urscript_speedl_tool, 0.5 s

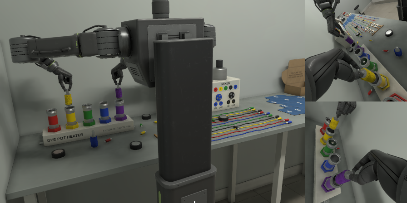R -202 260 1353, -1 100 1, -92 -1 38, 2, tips 13 28 104, 14 47 106, 6 37 53, -8 36 47, -18 36 43. L -445 260 1250, 0 100 0, -93 0 -38, 1, tips 13 -29 105, 14 -49 106, 6 -38 53, -8 -36 47, -18 -35 42. Base. Camera 528, -1 27 96, 100 4 0

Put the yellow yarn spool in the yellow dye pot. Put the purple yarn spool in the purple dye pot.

speedl(in_tool([-0.001, -0.002, 0.067, -0.01, 0.00, 0.00]), a=5) # right
rq_move(255) # right
set_thumb([0.000, 0.000, 0.000]) # right
set_index([0.000, 0.000, 0.000]) # right
set_middle([0.000, 0.000, 0.000]) # right
set_ring([0.000, 0.000, 0.000]) # right
set_little([0.000, 0.000, 0.000]) # right
speedl(in_tool([0.001, 0.002, 0.067, 0.00, 0.00, 0.00]), a=5) # left
rq_move(255) # left
set_thumb([0.000, 0.000, 0.000]) # left
set_index([0.000, 0.000, 0.000]) # left
set_middle([0.000, 0.000, 0.000]) # left
set_ring([0.000, 0.000, 0.000]) # left
set_little([0.000, 0.000, 0.000]) # left
set_base([0.000, 0.000, 0.000])
